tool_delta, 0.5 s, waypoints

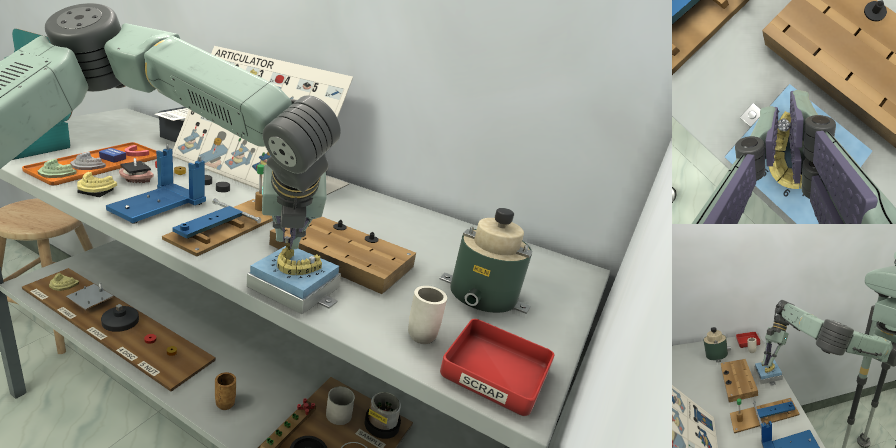R -37 372 726, -6 82 57, 99 0 11, 9. Base. Camera 461, 5 43 90, 99 -10 0

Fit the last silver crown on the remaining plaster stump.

R494499505500500500497 B500500500
